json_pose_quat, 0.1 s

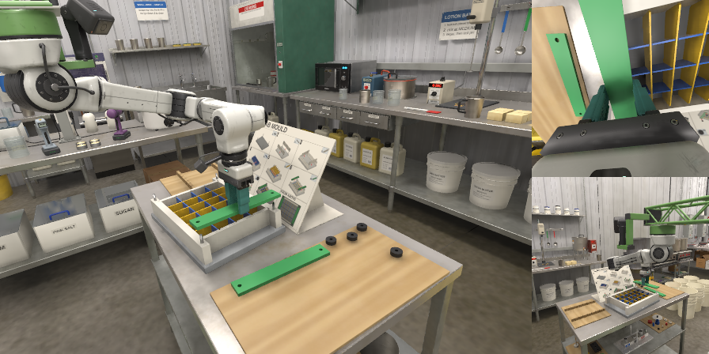R 682 -221 138, -3 0 -100, -11 99 0, 43. Base. Camera 385 -888 526, 46 79 -39, 85 -53 -7
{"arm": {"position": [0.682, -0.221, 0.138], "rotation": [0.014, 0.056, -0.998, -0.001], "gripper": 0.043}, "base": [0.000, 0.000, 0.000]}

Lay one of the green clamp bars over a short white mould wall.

{"arm": {"position": [0.682, -0.221, 0.134], "rotation": [0.011, 0.056, -0.998, -0.001], "gripper": 0.033}}
